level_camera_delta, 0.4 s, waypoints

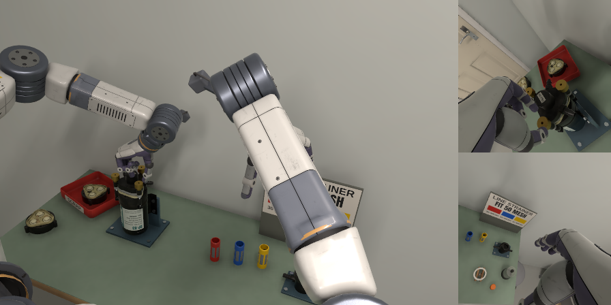R 91 402 591, 0 100 0, 67 0 74, 96, tips 15 -12 123, 21 106 124, 4 106 125, -13 107 122, -28 104 102. L -204 649 932, 0 100 0, 87 0 -50, 15, tips 16 -26 124, 15 -69 125, 6 -43 74, -10 -40 66, -21 -39 60. Camera 875, 3 52 86, 100 -6 0

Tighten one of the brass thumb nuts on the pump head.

R499500500 L500519497500492500496t499496500i500504500m500500500r500501499l500500500
